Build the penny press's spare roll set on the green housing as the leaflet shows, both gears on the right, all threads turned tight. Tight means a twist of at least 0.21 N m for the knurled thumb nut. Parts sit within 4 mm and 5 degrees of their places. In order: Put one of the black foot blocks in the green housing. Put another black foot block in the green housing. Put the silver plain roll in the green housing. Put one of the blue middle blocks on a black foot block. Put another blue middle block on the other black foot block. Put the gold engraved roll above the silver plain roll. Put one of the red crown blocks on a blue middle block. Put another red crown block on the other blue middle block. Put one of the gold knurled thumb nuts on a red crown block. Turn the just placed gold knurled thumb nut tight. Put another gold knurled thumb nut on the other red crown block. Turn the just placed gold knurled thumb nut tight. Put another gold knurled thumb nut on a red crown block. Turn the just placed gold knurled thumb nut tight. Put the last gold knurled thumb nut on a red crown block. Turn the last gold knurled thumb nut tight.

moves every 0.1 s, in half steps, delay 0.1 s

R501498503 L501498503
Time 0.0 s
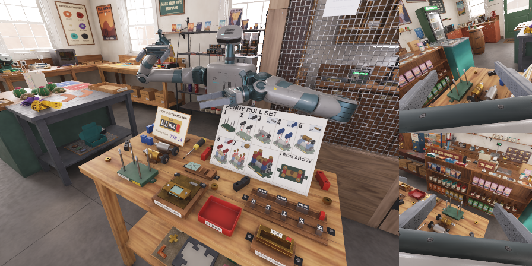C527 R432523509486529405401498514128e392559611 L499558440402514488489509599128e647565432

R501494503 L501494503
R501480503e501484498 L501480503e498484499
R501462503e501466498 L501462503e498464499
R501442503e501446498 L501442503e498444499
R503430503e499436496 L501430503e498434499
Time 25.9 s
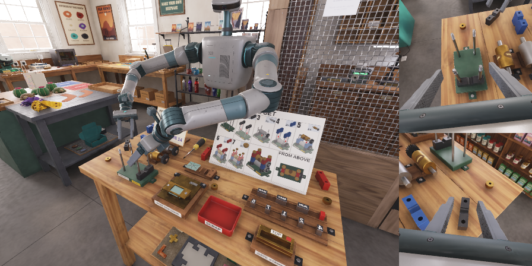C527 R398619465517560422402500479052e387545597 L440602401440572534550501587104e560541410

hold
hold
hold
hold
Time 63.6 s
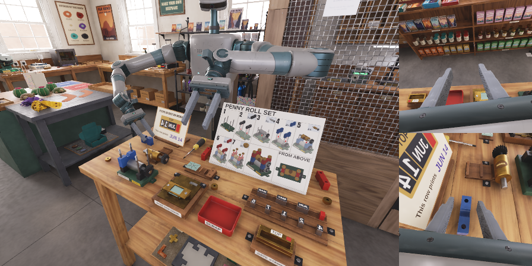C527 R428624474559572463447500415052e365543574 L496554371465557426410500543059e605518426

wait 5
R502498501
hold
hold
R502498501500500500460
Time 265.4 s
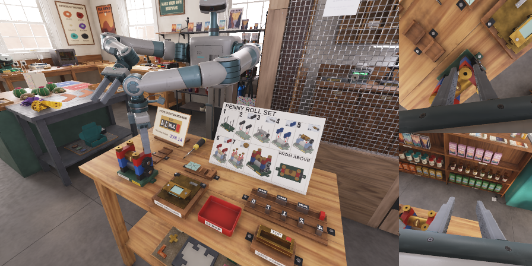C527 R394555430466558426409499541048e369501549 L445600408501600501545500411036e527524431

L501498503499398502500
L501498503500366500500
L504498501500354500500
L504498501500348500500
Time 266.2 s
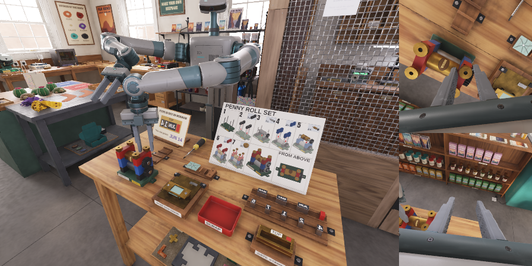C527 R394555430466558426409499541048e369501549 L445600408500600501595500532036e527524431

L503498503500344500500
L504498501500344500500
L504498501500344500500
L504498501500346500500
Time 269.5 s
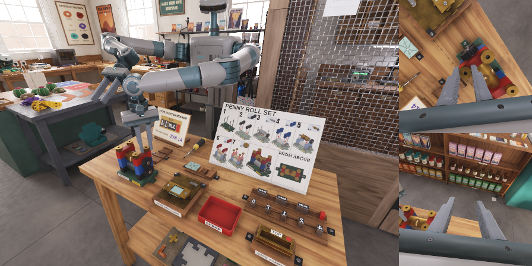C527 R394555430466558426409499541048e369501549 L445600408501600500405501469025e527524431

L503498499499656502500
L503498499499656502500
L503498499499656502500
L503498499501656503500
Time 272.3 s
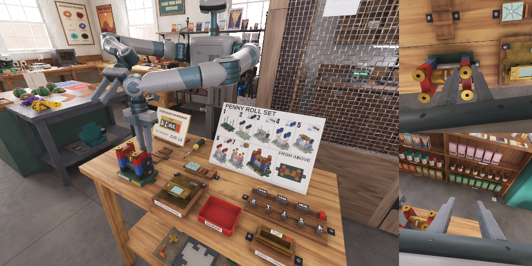C527 R394555430466558426409499541048e369501549 L445600408500600501592500461027e527524431

hold
hold
L504498501500512500500
L504498501500522500500
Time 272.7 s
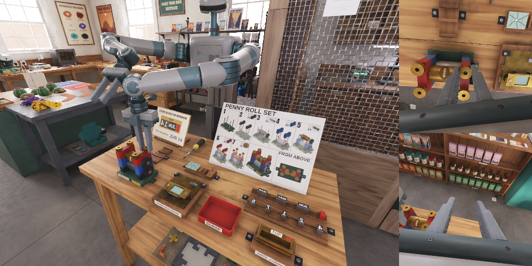C527 R394555430466558426409499541048e369501549 L445600408500600501595500470025e527524431

L504498501500524500500
L504498501500520500500
hold
hold
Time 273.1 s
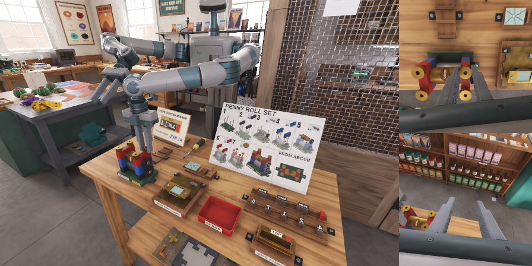C527 R394555430466558426409499541048e369501549 L445600408500600501592500462026e527524431

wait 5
L506498502
hold
hold
hold
L506498502500516500500
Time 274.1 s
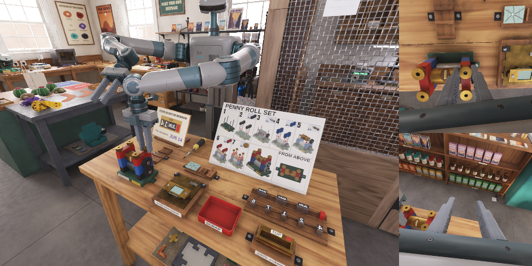C527 R394555430466558426409499541048e369501549 L445600408500600501592500460026e527524431

L506498502500526500500
L506498502500528500500
hold
hold
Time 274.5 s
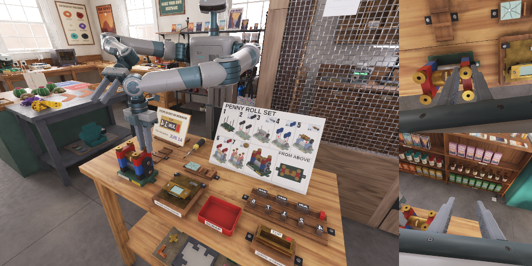C527 R394555430466558426409499541048e369501549 L445600408500600501587500451027e527524431

hold
hold
L504498499500502500521
hold
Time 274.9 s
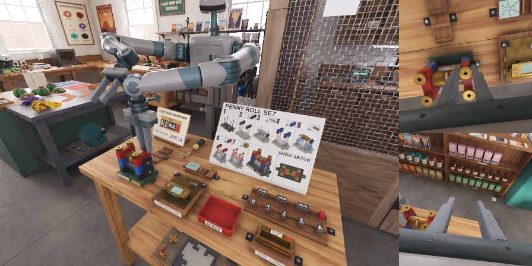C527 R394555430466558426409499541048e369501549 L445600408500600501586500450029e527524431

hold
hold
L503494503
L506474506
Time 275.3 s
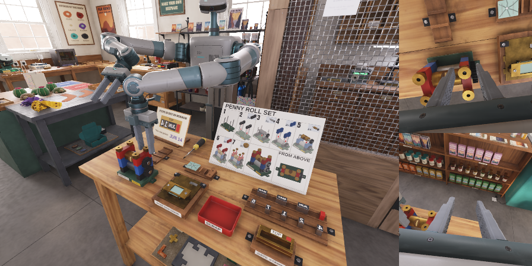C527 R394555430466558426409499541048e369501549 L445600408500600501586500449048e527524431

L513450511
L529430527
L547422543
L562424559
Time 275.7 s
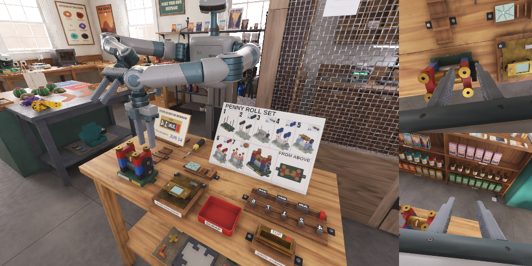C527 R394555430466558426409499541048e369501549 L448592411500600500586500449048e532519429

L572430567
L576436568
L574440568
L563448557
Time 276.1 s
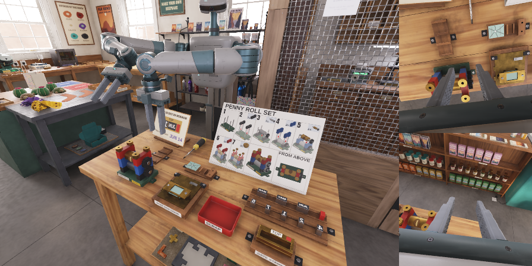C527 R394555430466558426409499541048e369501549 L459581421500600500586500449048e544514425

L552460547
L534474531
hold
hold
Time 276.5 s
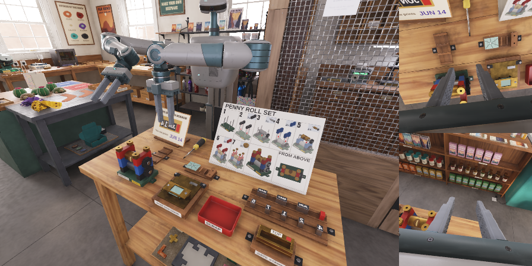C527 R394555430466558426409499541048e369501549 L465576427500600500586500449048e550511423

L503498503
hold
hold
hold
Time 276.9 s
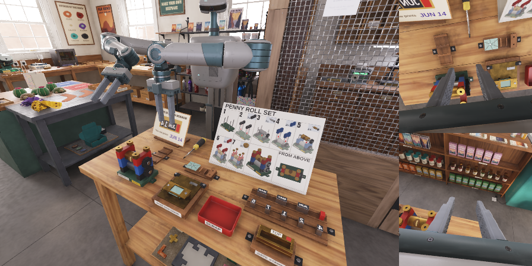C527 R394555430466558426409499541048e369501549 L465576427500600501586500449048e550511423

hold
L501498503
hold
hold
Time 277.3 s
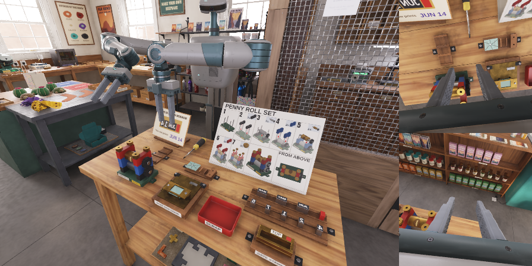C527 R394555430466558426409499541048e369501549 L465576427500600501586500449048e550511423

hold
hold
hold
hold
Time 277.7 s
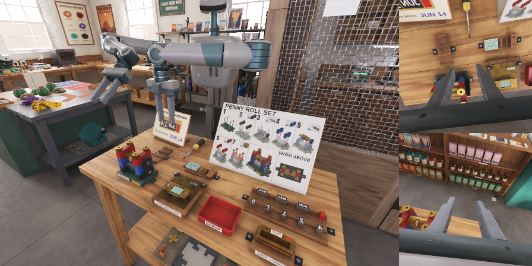C527 R394555430466558426409499541048e369501549 L465576427500600501586500449048e550511423

done
